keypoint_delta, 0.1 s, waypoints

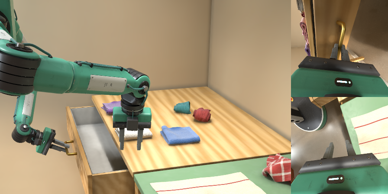R -46 526 1194, -6 99 16, 100 5 8, 40. L -360 797 1776, 86 46 23, -44 89 -13, 12. Base. Camera 846, 0 30 95, 100 0 0

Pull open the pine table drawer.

R499500500501499499501499500 L485498496502497501497508500 B500500500
